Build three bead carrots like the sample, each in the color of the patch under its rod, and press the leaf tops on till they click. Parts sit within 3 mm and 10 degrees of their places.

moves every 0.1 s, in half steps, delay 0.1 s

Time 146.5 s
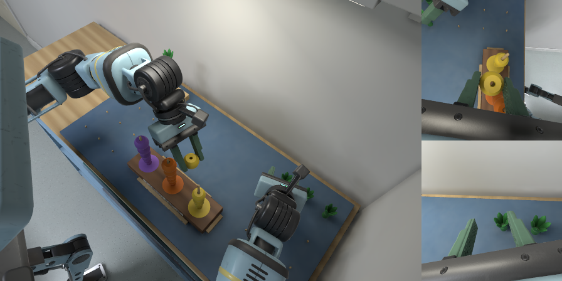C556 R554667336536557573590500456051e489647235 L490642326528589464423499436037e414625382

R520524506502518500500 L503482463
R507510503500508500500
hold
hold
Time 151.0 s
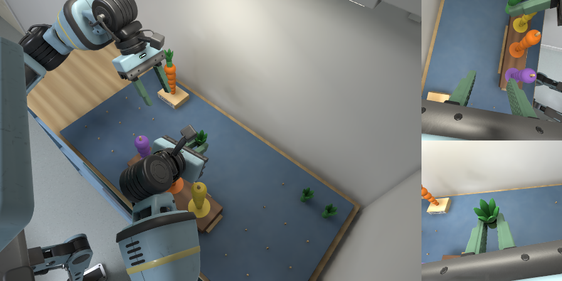C556 R491639340542556571586501448017e488627230 L465634376534588468433499425052e384627410

R428486466 L476494554500496500500
R445490472 L482496540
R471496486 L490496522500498502500
R491500496
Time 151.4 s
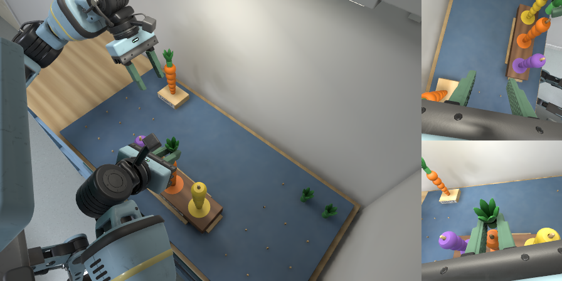C556 R479637335542556571586501448017e487624228 L461633384534588468435498424052e380628413

hold
hold
R489506496
R482510491
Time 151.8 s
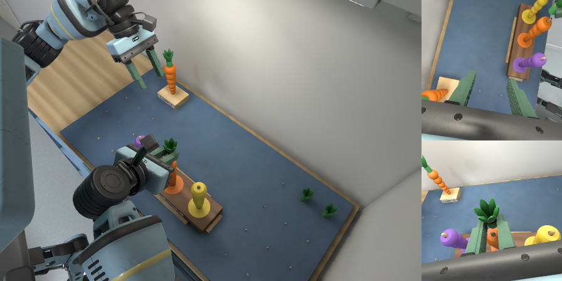C556 R478637334542557571586501448017e487624228 L461633385534589469435498424052e380627413

R486514493
R495516497
R500520500
R500522500
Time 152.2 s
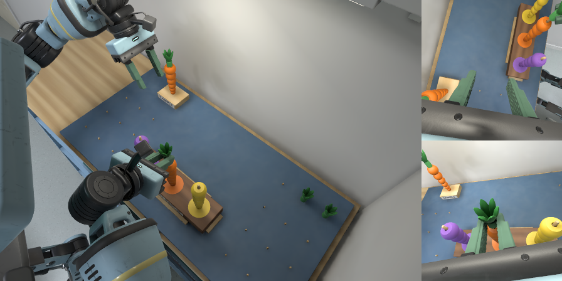C556 R476641333542557571586501448017e487625228 L461633385534589469435498424052e380627413

R500522500
R500522500
R500518500
R500524500
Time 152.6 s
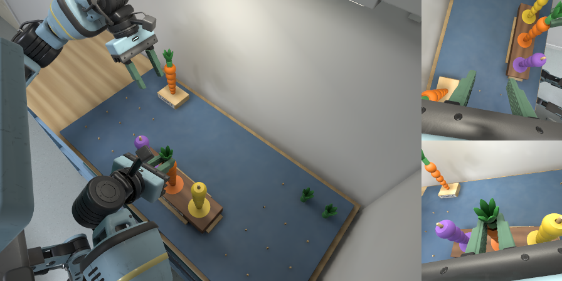C556 R476644333543555571586501448017e488628228 L461633385534589469435498424052e380627413

hold
hold
R500510502
R500498502
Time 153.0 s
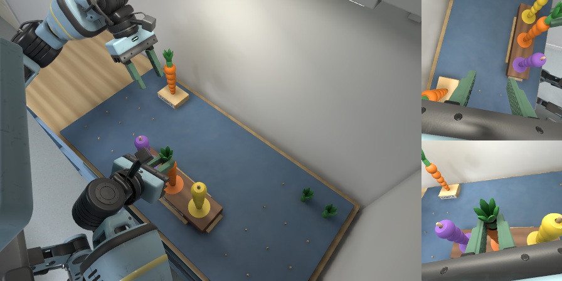C556 R476644333543555572586501448017e488628227 L461633385534589469435498424052e380627413

R500496500
hold
hold
R500496500500500500533
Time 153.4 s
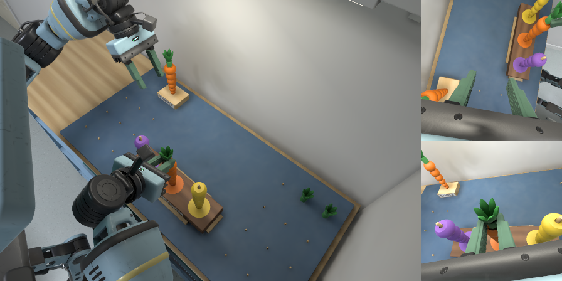C556 R476644333542557571586501448017e488628228 L461633385534589469435498424052e380627413

hold
hold
hold
R498498498e499492496
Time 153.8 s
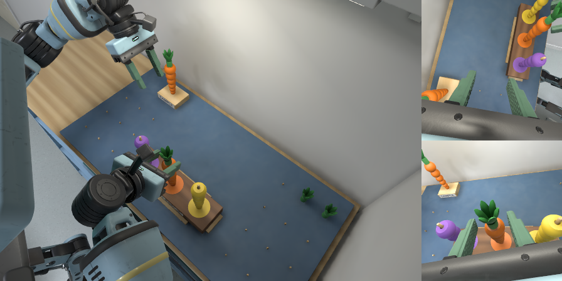C556 R476643333542557571586501448050e488628228 L461633385534589469435498424052e380627413

R491486484500502500500e496480489
R481472465500506500500
R468458445500510500500
R469448437500510500500
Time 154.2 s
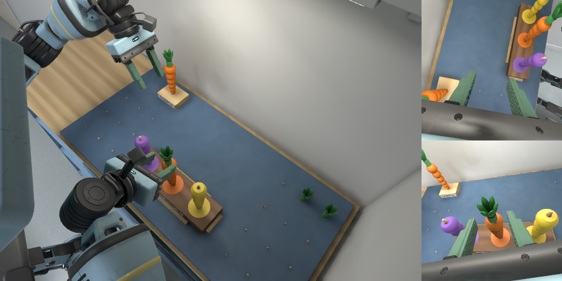C556 R473639328544557570584501446050e487624226 L461633385534589469435498424052e380627413

R501446455500510500500
R542450483500512500500
R574464514500512500500
R590480533498512500500e502500510
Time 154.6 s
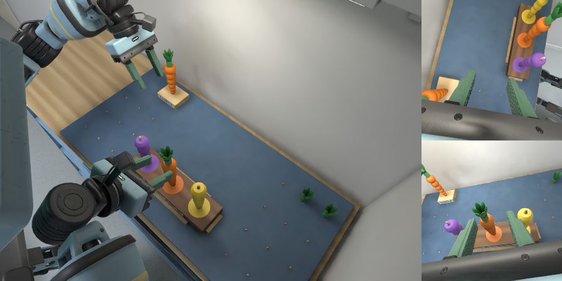C556 R476628320550556566579501439050e485618220 L461633385534589469435498424052e379627413

R595494538500512500500e502502518
R595502536502510500500
R598514529500510500500
R599524525500512500500
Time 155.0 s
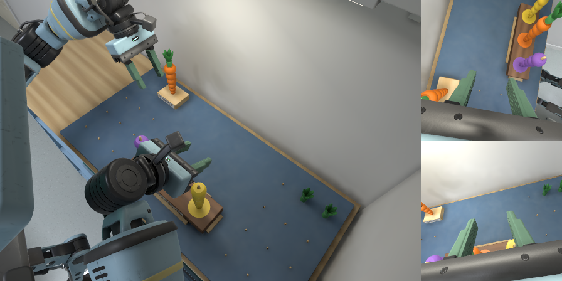C556 R500627329555557561573501432050e486621225 L461633385534589469435498424052e380627413

R594536522502512498500
R593544516502512498500
R592550510500512500500e506528509
R591552504500510500500e504522511
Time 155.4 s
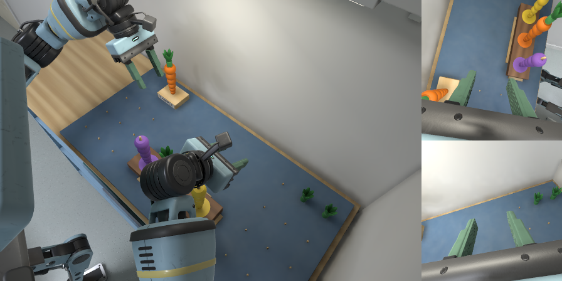C556 R521636332561557555567501425050e487627228 L461633385534589469435498424052e380627413

R590552500500510498500 Le496496501
R589554496502512498500
R589554494502512498500
R588560490500512500500 L500504500500500500500
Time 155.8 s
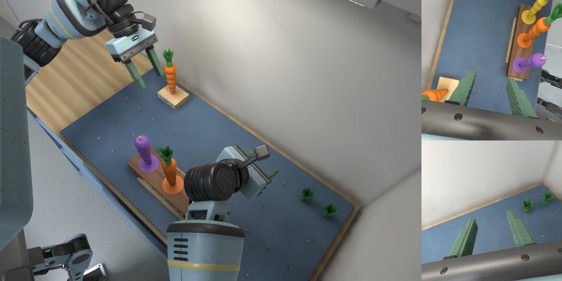C556 R538646332565557551561501421050e488630230 L461633385534589469435498424052e379626413

R587554486500510500500
R586554483500510500500
R584556483502512498500
R578560484502512498500
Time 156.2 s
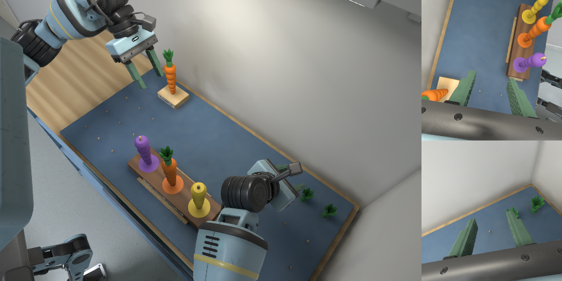C556 R558658328569557545554501416050e489637234 L461633385534589469435498424052e379627413

R563558487500510500500
R543548491500506500500
R522528496
R506508499500502498500
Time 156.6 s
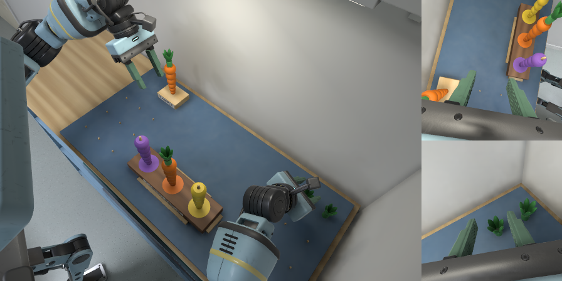C556 R570670326571557541549501413050e488643239 L461633385534589469435498424052e379627413

hold
R498500500
R500506500
R500528500
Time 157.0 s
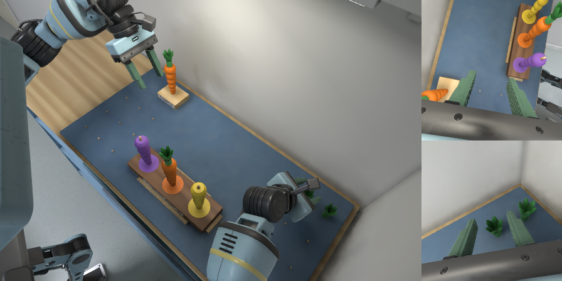C556 R570670326572557540548501412050e488644240 L461633385534589469435498424052e379627413

R500550500
R500554500
R500546500
R500530500
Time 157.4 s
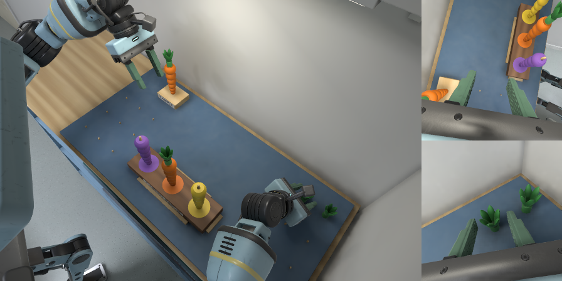C556 R570681325572557540548501412050e488650240 L461633385534589469435498424052e379627413

R500520500
R500510500
hold
hold
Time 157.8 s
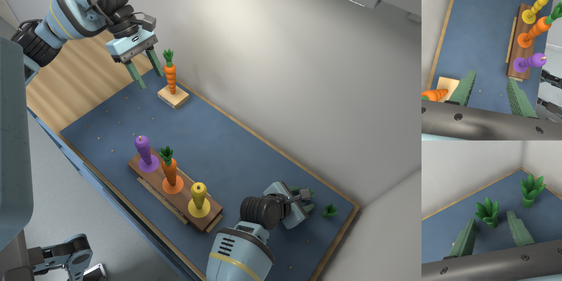C556 R570684326572557540548501412050e488651240 L461633385534589469435498424052e379627413

hold
R500500500500500502460
R500500500500500502460
R500500500500500500460
R500500500500500500467
hold
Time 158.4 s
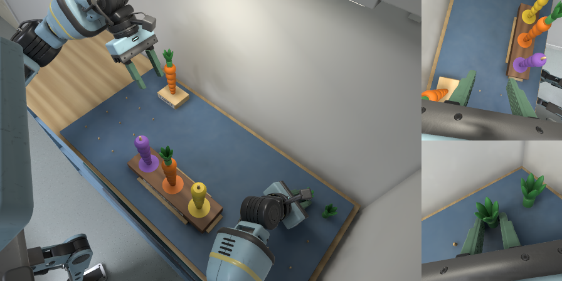C556 R570684326572557540548501412019e488651240 L461633385534589469435498424052e379627413

hold
R500496500
R500486500
R500476500
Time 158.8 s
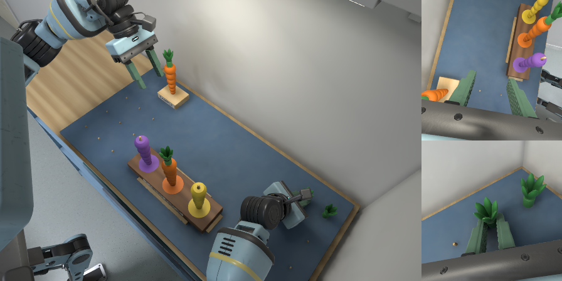C556 R570683326572557540548501412017e488651240 L461633385534589469435498424052e379627413

R500470500
R487456498
R464436495e504464469
R443426491e507458462
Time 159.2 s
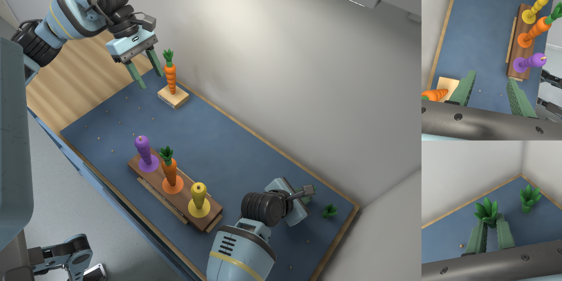C556 R569676326572557540548501412017e488648239 L461633385534589469435498424052e379627413

R431428490500500500500e504462458
R422436489
R420438490
R418444490
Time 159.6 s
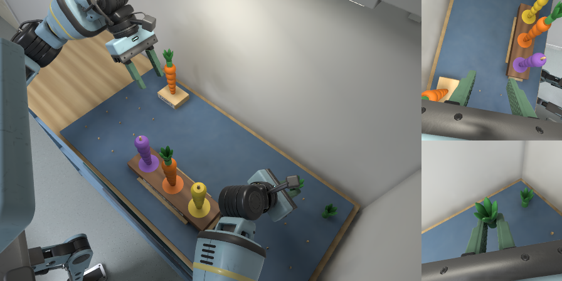C556 R552659323572556541548501412017e489638228 L461633385534589469435498424052e379627413

R414446489
R412450487
R410454490e495470487
R410460488e494464491
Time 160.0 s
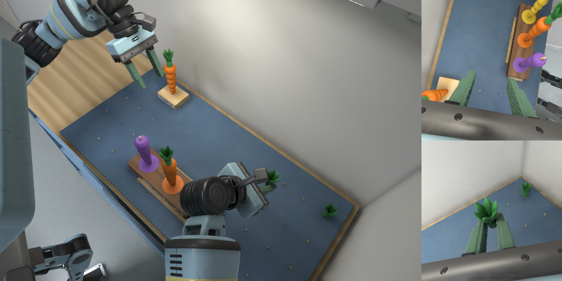C556 R535648321572556541548501413017e489634224 L461633385534589469435498424052e379627413

R406464488
R404472489
R402476489
R410482488
